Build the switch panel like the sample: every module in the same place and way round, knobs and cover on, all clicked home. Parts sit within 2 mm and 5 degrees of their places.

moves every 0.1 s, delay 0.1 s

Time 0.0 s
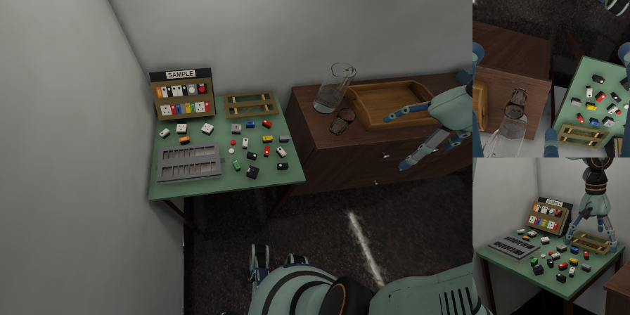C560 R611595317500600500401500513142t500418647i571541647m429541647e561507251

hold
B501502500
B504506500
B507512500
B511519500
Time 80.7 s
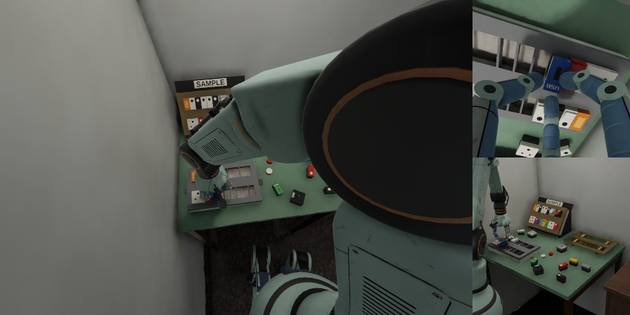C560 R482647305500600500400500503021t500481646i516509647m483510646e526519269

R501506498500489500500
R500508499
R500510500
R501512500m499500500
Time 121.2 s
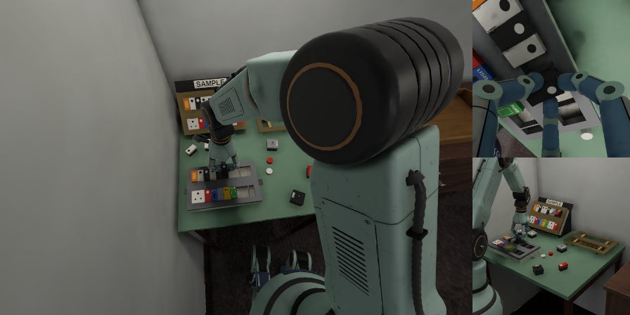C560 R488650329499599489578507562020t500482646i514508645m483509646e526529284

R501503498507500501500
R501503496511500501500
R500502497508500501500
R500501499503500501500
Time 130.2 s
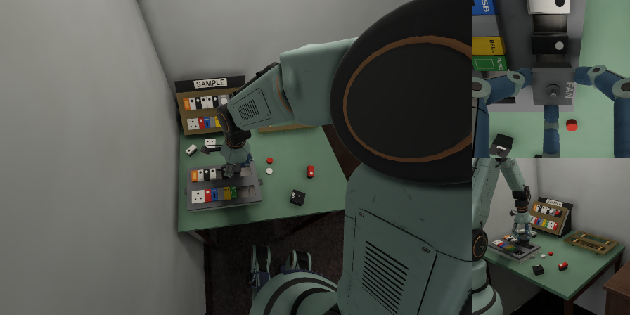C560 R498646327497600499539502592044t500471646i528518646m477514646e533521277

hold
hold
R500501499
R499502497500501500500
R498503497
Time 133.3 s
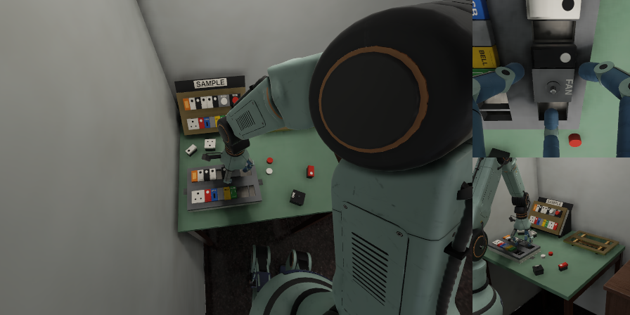C560 R498653326497600501538501592065t500460647i535521647m465520646e531524280

R499487500500500499500t500512500i489494500m510494500
R499492501499500498500t500512500i489493500m510494500
R499498502499500498500t500501500i498498499m502499500
R499501502500500498500t500505498i493496497m507496498
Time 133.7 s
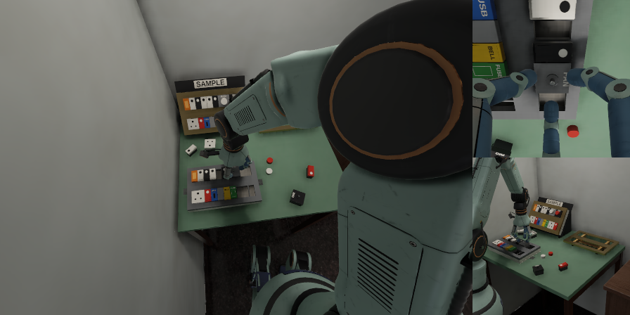C560 R497649326499600500538501592034t500476647i522512647m478513647e531523278

Rt500504500i496498500m504498500
R500501500t500504501i497499501
R500502500t500502501i498499501m502499501
R500503500t500505498i493496497m507496497
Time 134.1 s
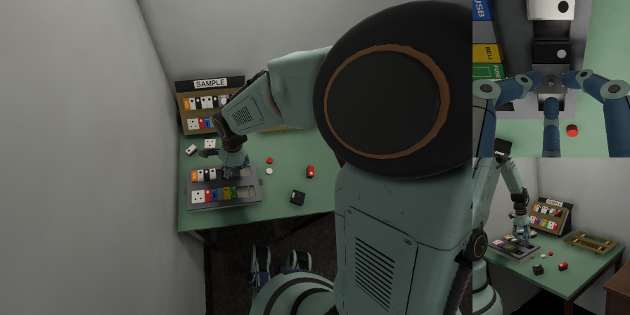C560 R497649327500600500538500592027t500479647i519511647m481511646e531523278

R500505500t500501500i499499500m501499500
R500508500
R500509500t500498501
R501509500
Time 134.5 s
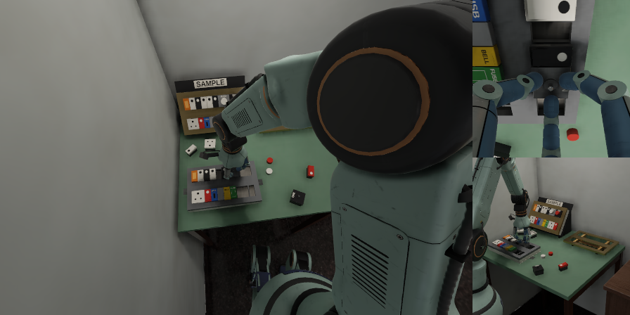C560 R497652327500600500538500592022t500481646i516510646m483510646e530524280

R501511500
R500514500
R500515500i501501501
Ri500500501
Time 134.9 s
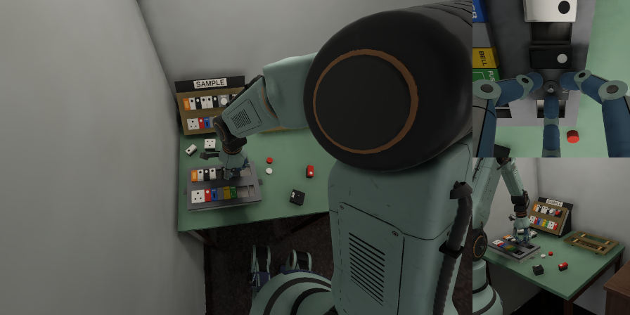C560 R496652327499600500538500592023t500481646i517510646m483510645e529525281

Rt500505498i492495497m507496497
Rt500511496i486491493m514492493
R501512500t500513494i483490491m517490491
R501501502500500499500t500503499i497498497m504497497
R501489500t500481504i514510503m487508503
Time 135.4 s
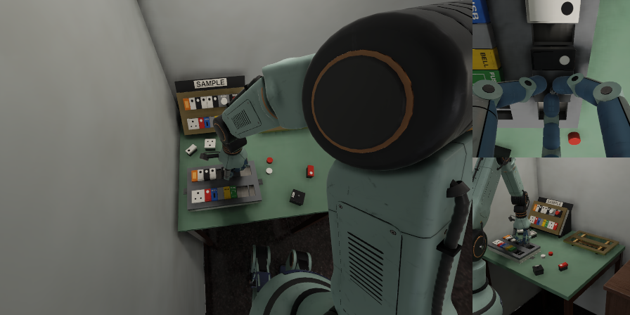C560 R497653327500600500538500592005t500490641i510503642m489505642e530525281

R503481498500498500500t500469505i525518504m476516504
R510479495500495500500t500473504i526516505m475515505
R524484491500488500500t500485501m484510502
R537488486500481500500
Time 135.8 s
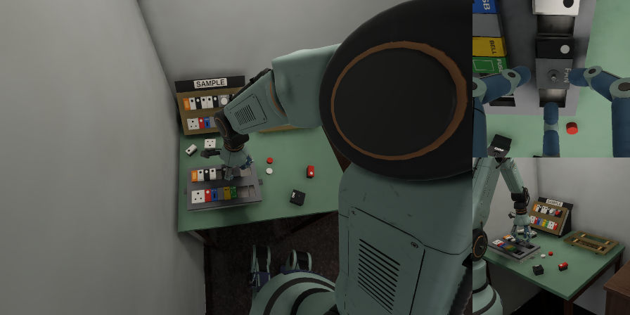C560 R499647326500600500535500594054t500463647i529517646m470517646e533521277

R548493480500475500500
R556498477500471500500
R559500476500469500500
R559500476500469500500
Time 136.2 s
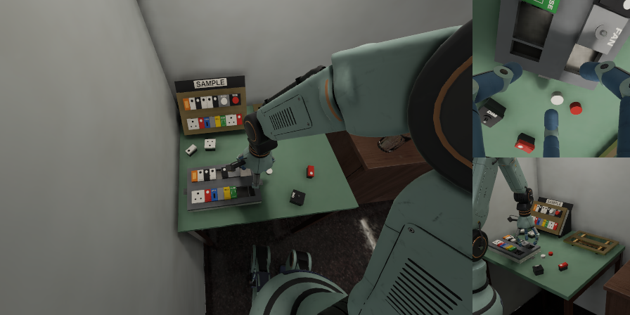C560 R522644317499600500494500600069t500457647i536521647m463521647e546513265

R559501476499469499500
R557503477499470499500
R548510480500475499500
R537518484500480499500
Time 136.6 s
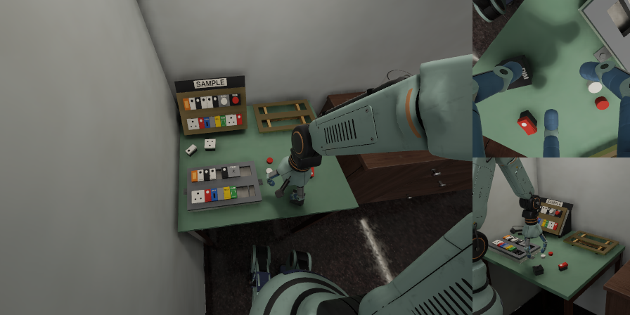C560 R546645307499600500452500588069t500457647i536521647m463521647e553510259

R522521491500488499500
R510518497500495499500
R504510499
hold
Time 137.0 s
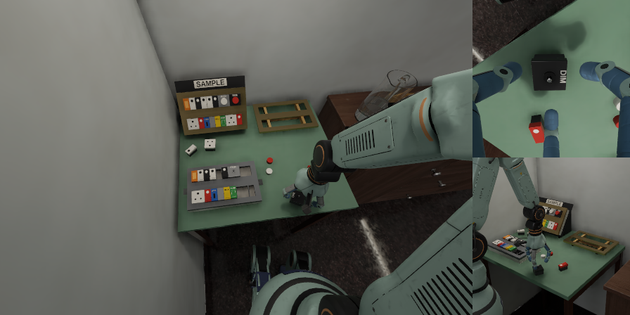C560 R555652303500600500439500579069t500457647i536521647m463521647e554512264

R500500500
hold
R500501501t500505500i495497500m504497500
R500506501
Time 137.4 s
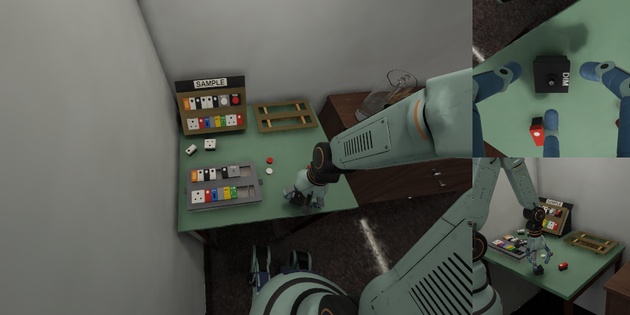C560 R555653303500600500439500579069t500457647i536521647m463521647e554512265

R500512501t500505500m504497500
R500515500499499500500t500505500i495497500m504498500
R500513500t500505500i495497500m505498500
R500508500500500500500t500505500i495497500m505498500
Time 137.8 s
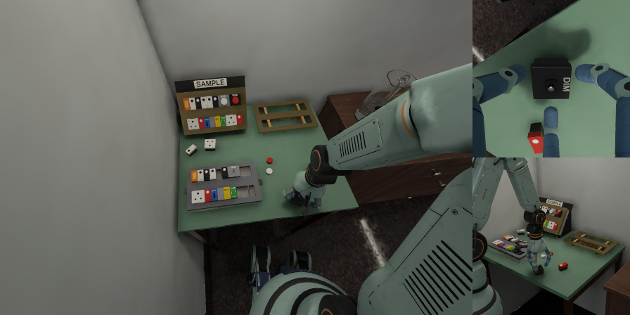C560 R555658303500600499438501579056t500464647i530518647m468518647e555516271

Rt500505500i495497500m504497500
Rt500499500i500499500m504497500
Rt500499500m504497500
Rm504498500
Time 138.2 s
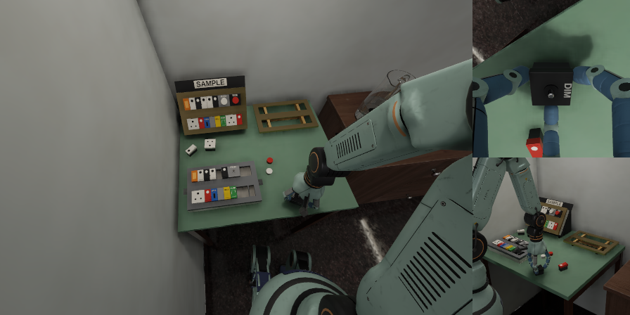C560 R555659303500600500438500579049t500467647i528517647m473515647e555516271

Rm505498500
Rt500501500i498499500m501500500
Rt500507498i490495497m507496497
Rt500513496i483491494m513492494
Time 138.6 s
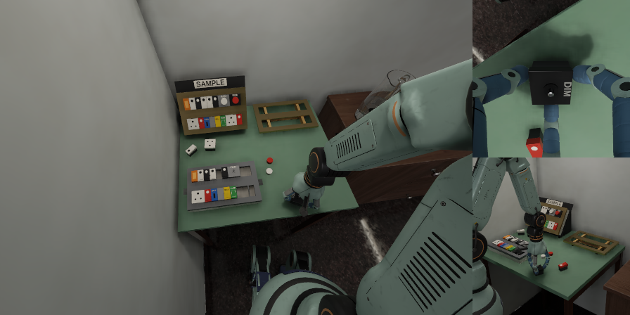C560 R555659303500600500439500579046t500466647i528516647m476514647e555516271

Rt500517494i479488490m519489490
R500498500i481488491m518490491
R500490500
R499480501500501500500m517491492
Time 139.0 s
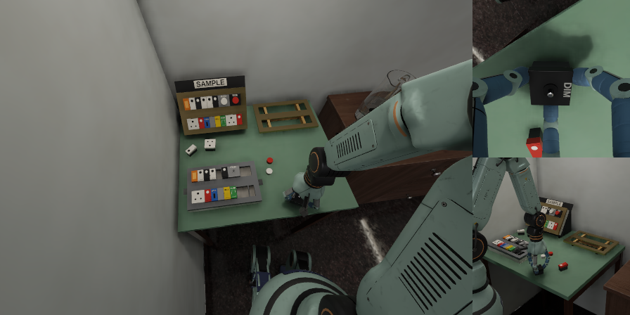C560 R555657303500600500439500579043t500468646i526516646m478512645e555515269

R495470504500504500500i482487492
R488465509500508500500
R475469518499517500500
R462479527499526501500
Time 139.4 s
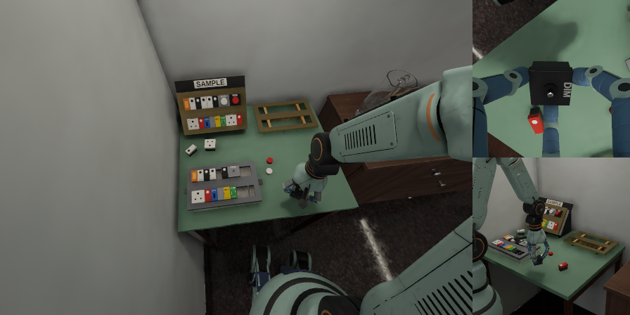C560 R551645306500600500446500584043t500468646i526516646m478512645e553510260

R452490532499533501500
R446498533499537501500
R443501532500538501500
R443503528500537501500
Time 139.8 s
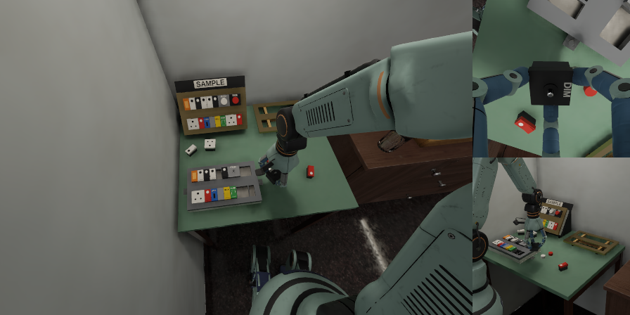C560 R530641319499600498494502600043t500468646i526516646m478512645e548512265

R450507522500532502500
R462512515500524502500
R477513509500515501500
R489511504501507501500i483486492
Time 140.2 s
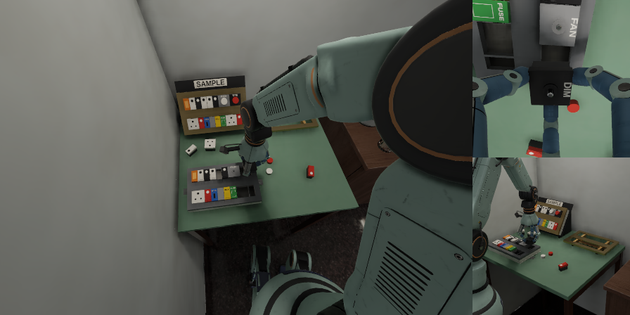C560 R510645328497600499537502593043t500468646i526516646m478512645e539520276

hold
hold
hold
R500502500
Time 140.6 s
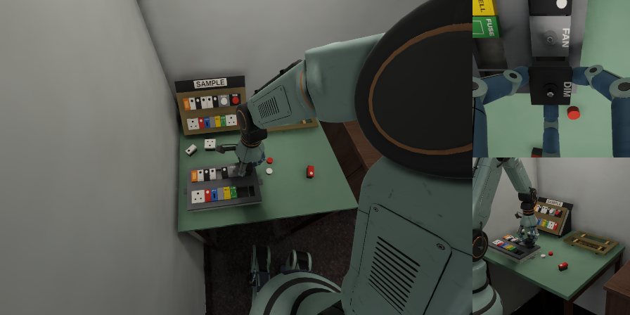C560 R509646329497600500539502592043t500468646i527515646m478512645e538520276

R500504500
R500505499
R500506499
R500506500
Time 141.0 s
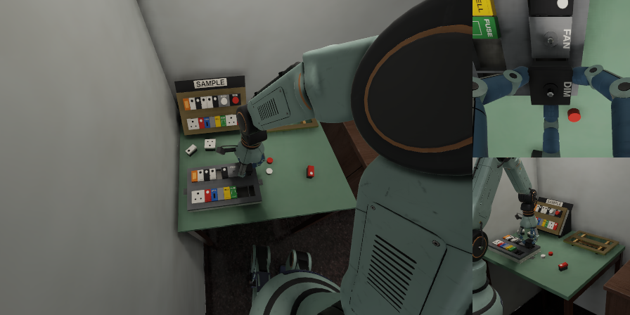C560 R509648328497600500538502592043t500468646i527515646m478512645e537521277

R500506500500499500500
R500506500
R500505500m516491493
R500505500
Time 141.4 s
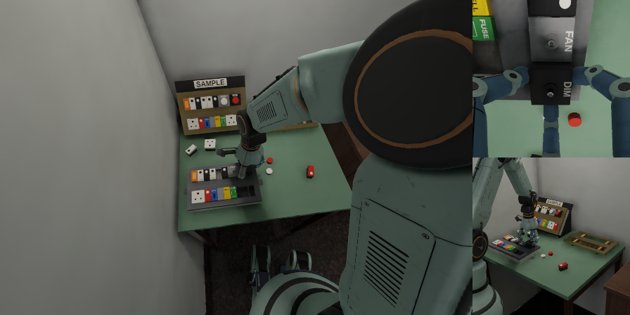C560 R509651328497600499538502593043t500468646i527515646m478512645e537522279

R500505500
R500506500
R500506500
R500506500
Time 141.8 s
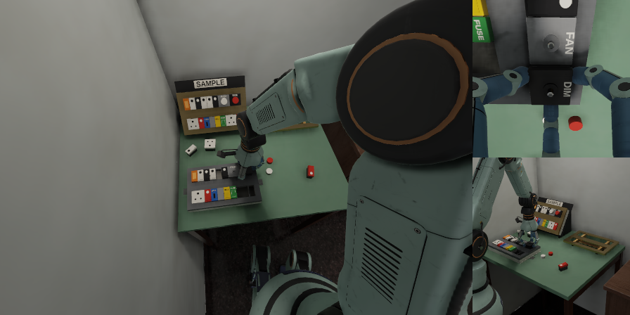C560 R509653328497600500538502593043t500468646i527515646m478512645e536523280

hold
hold
Rt500515495i483487492m515491494
Rt500507498i492493497m507496497
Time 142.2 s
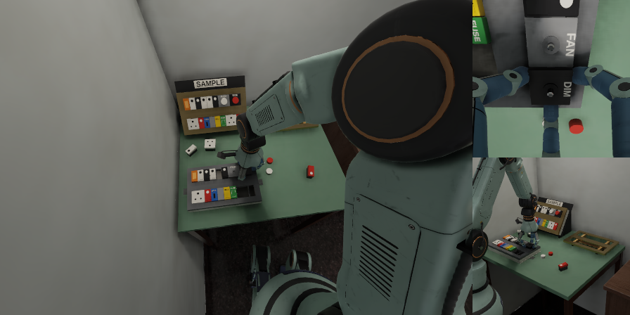C560 R509654328497600500538502593043t500468646i527515646m478512645e536524281

Rt500499500i500500501m500500499
Rt500498500i502501500m498501500
Rt500496500i503502500m497502500
Rt500492500i507504499m489507500
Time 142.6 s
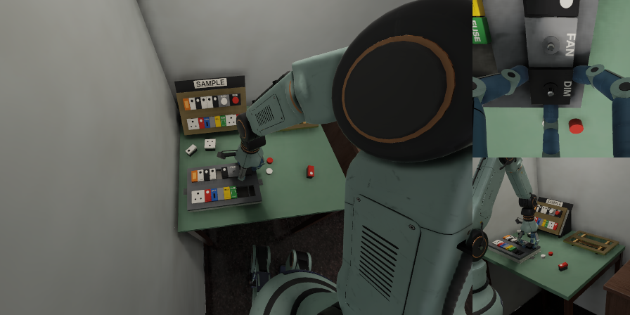C560 R509654328497600500538502593048t500465646i529517647m476513646e536524281

Rt500492500m489507501
Rt500497500
hold
hold
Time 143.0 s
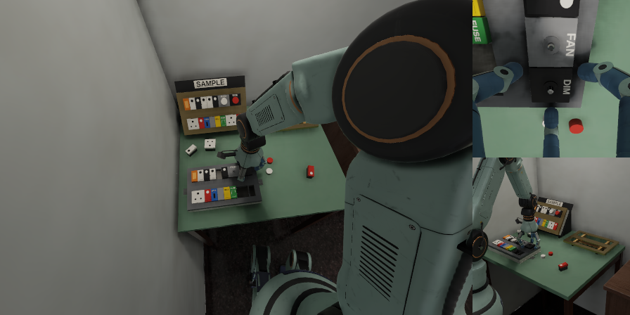C560 R509654328497600500538502593065t500459646i535520646m466520647e536524281

R500492500t500507500i494497500m506496500
R499485500t500512500i490494500m510494500
R499487499t500512500i490494500m510494500
R499493500500501498500t500512500i490494500m511494500
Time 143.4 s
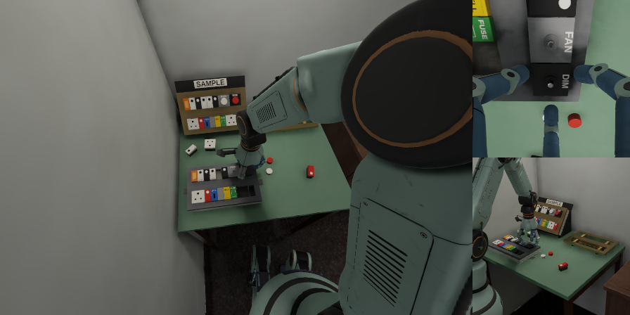C560 R509650328496600500538502593046t500469646i527516646m473515647e537522278

R498498500t500511500i490494500m509495500
R498501500500500498500t500503499i495497499m505497498
R499502499500500498500t500503500i497498500m504498500
Rt500504499i496498498m505497498
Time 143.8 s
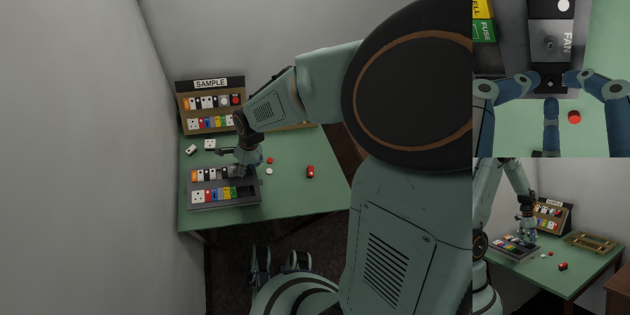C560 R508650328500600500539500592028t500477646i519511646m481511646e536522278

R500502500t500510497i489494495m511493495
R500502500t500501500i498499500m502499500
R500504500t500504499i494496498m506496498
R500507500t500496502i504502503m494503503
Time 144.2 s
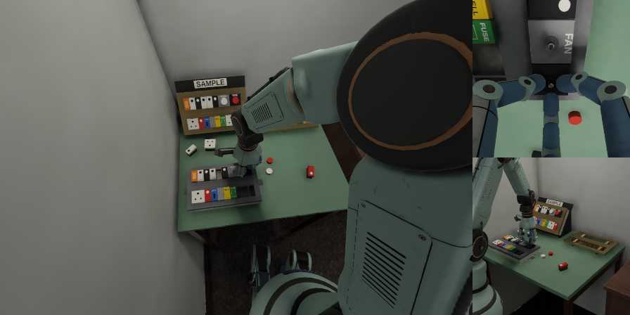C560 R508651328500600500539500592015t500483645i514508644m488507644e536522279

R500509500
R500509500
R500510500i504502502m496503502
R500513500t500497502
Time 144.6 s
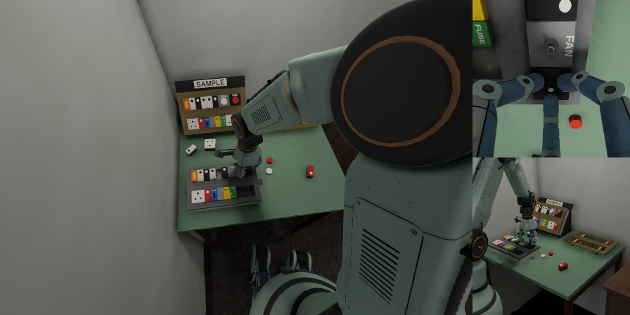C560 R508652329500600500539500592017t500482645i514508645m486508645e535523280

Rt500496502i505503503m496503503
Ri506503503m495503503
Rt500495503m494504503
Rt500494504i507503504m494504504
R500511500t500486504i514507504m487508504
R500502500t500481503i519510503m482510503
R501492500t500479503i521511503m480512503
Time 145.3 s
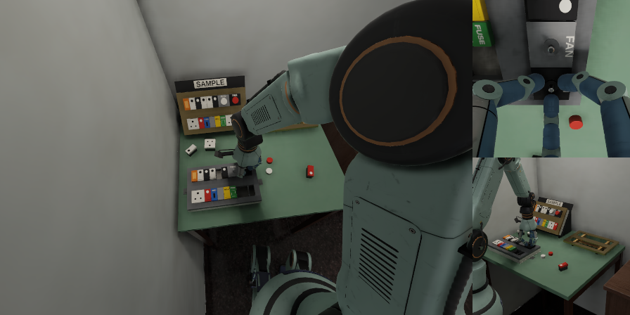C560 R508653329500600500539500592018t500483645i514509645m486508645e535523281

R504484500500503500500t500483502i517509502m483510502
R509481499500508500500t500500499i502501500m499501500
R521483499500518500500t500507499i494497499m506496499
R532488500500528500500t500508499i492496499m508495499
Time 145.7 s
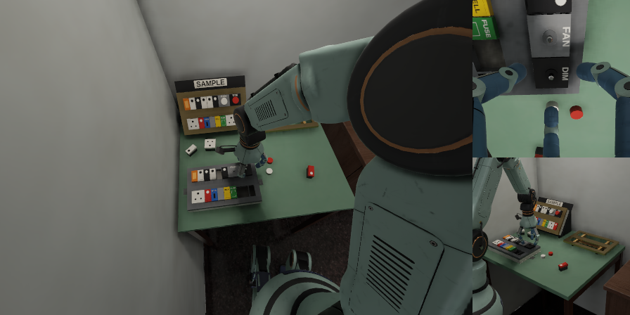C560 R510647328500600500544501590061t500462648i534519648m466520648e537520277

R543494500500537500500t500505499i494497499m505497499
R550498499500543499500
R552500499500545499500
R553500499500546499500
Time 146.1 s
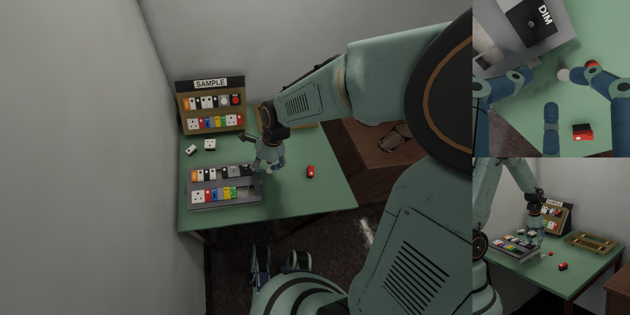C560 R528644328499600500583501556044t500470647i526515647m474515647e545517272

R553500499500546499500
R552500499499546499500
R551501499499545499500
R550503499500543499500
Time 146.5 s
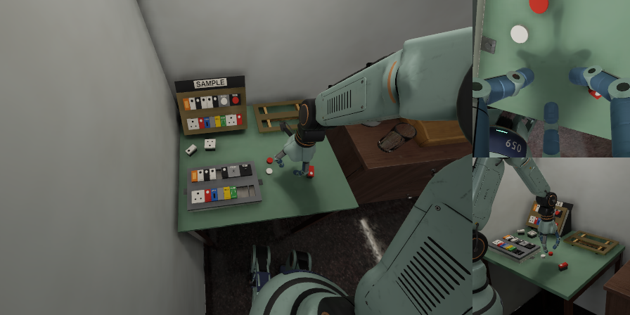C560 R550644327499600500600501490043t500471646i526515647m474515647e553516271

R543510499500536499500
R533517500500529499500
R519519500500517499500
R508517500500507499500
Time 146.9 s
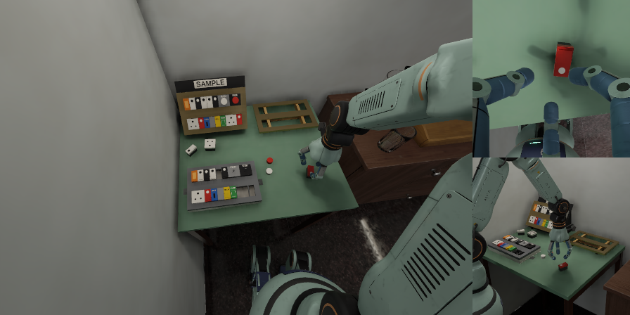C560 R570649327499600500577501436043t500471646i526515647m474515647e560519275

R502510499
hold
hold
hold
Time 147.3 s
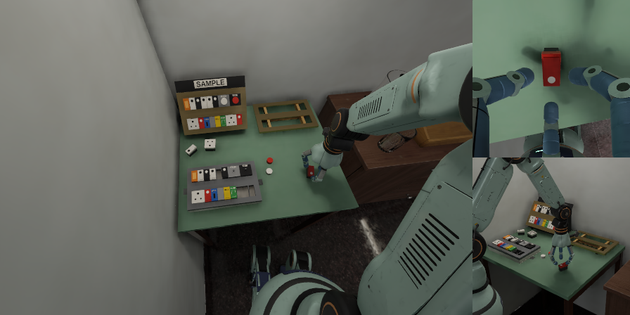C560 R571652327499600500575500434043t500471646i526515647m474515647e561520277

R500505502t500504500i495497500m505497500
R500511503500499500500
R500514502t500504500m505497500
R500512501t500504500i495497500m505497500
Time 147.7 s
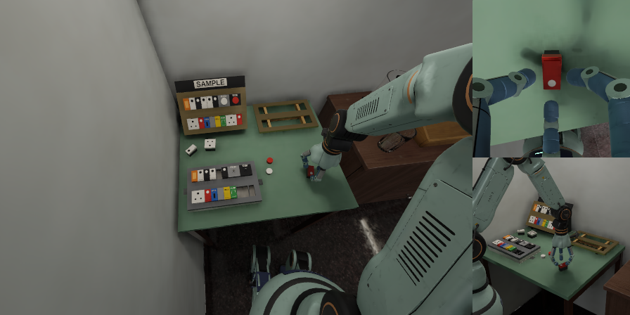C560 R571655327500600500576500435035t500474646i522513647m478513647e561522280

R500507499t500504500i495497500m505497500
Rt500504500i495497500m505497500
Rt500504500i495497500m505497500
Rt500505500i499499499m501499499
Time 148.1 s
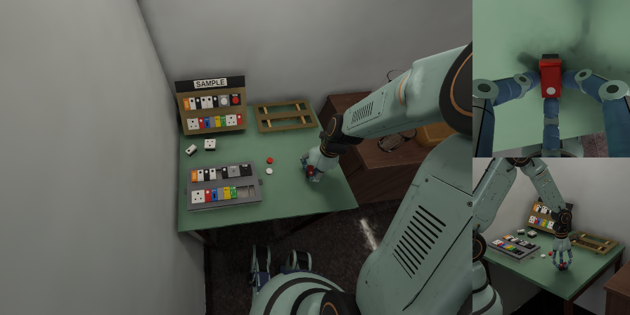C560 R571658327500600500576500435025t500478647i517510647m483510647e561523281

Rt500504499i494497497m506497497
Rt500508496i488493493m512493493
R500499500t500512493i483490490m517490490
R500491501t500512494
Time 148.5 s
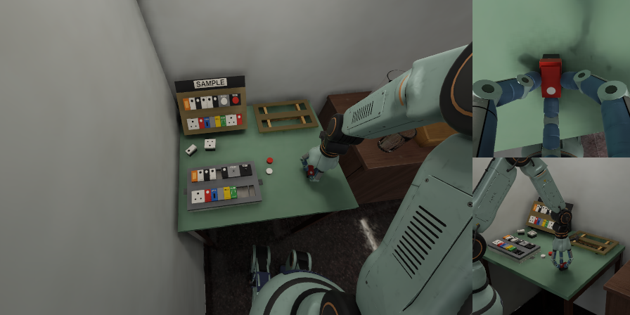C560 R571658327500600500576500435022t500480646i516509646m484509646e561523281

R500481501500499500500m516491492
R497471499500494500500i484490491
R493466498500488500500
R486471496500476500500t500512494i483490491m516491491
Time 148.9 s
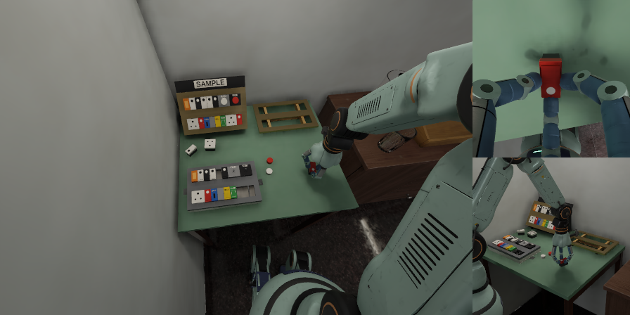C560 R570648327500600500580500440020t500481646i516509646m485508646e559517273

R479480494500463500500
R473490493500454500500
R470497492500449501500m516492491
R469500491500448501500
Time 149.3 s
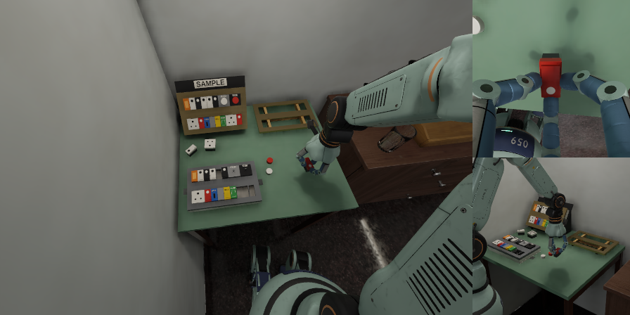C560 R561641324500600500600500493020t500481646i515509646m485508646e555514267

R470500492501448501500
R469500492500447502500
R469500491500447502500
R469500491500447501500
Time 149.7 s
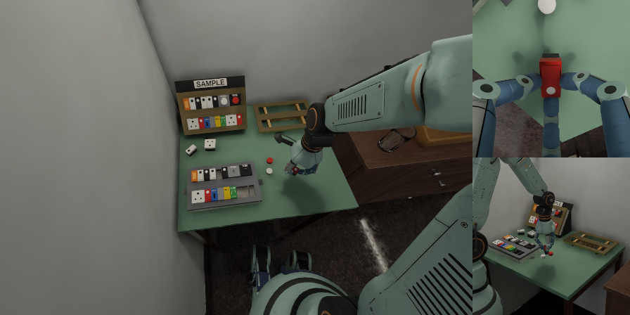C560 R547641321499600500575501566020t500481646i516509646m485508646e552512264

R469500492500447501500
R470500492499447501500
R470500492499447501500
R469500492499447502500
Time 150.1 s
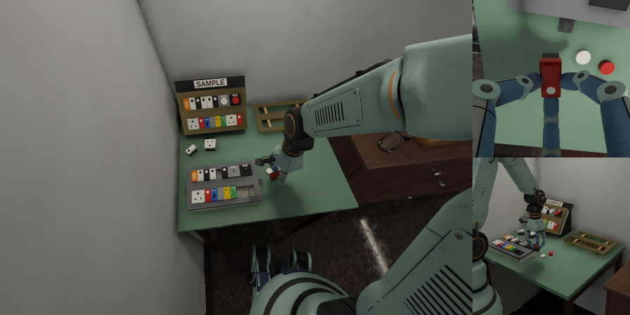C560 R534641317499600499505501600020t500481646i516509646m485508646e548512264

R469500492499447502500i484489490
R470500492500448501500
R470501492500449501500
R475506493499457501500
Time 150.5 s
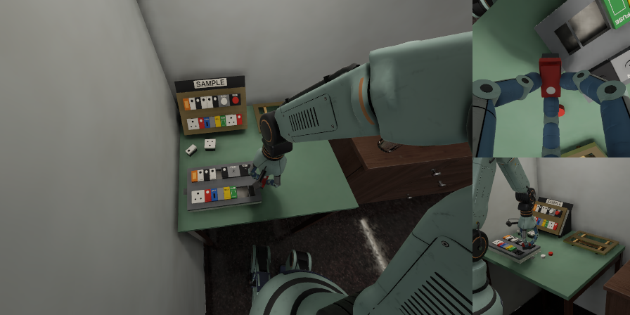C560 R522641314499600497439502579020t500480646i516509646m485508646e545512264

R481510494499467501500
R489510497500481500500
R495508499500491500500
R499505499
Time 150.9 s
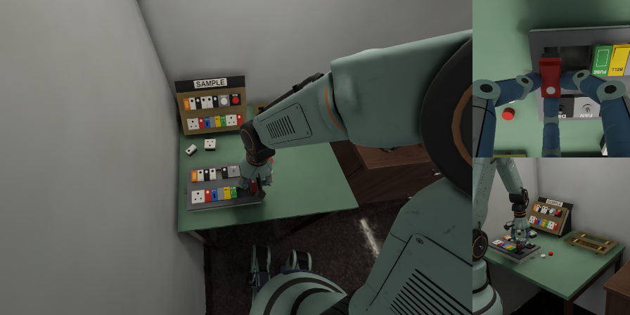C560 R513645312501600497408502539020t500480646i516509646m485508646e540515268

hold
R500500500
hold
hold
hold
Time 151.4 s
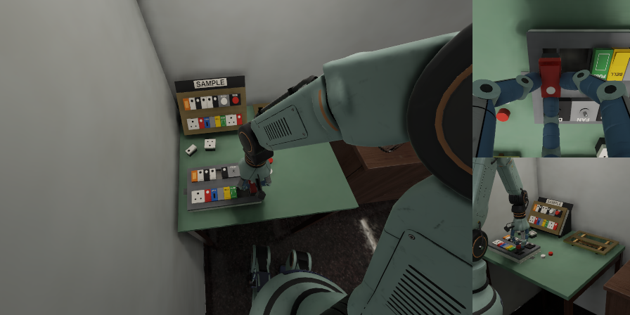C560 R513646311500600497408502538020t500480646i516509646m485508646e540515268

R501501500499500500500
R501504500498501500500
R500505501497501499500
R500506501497501499500
R501506501497501500500
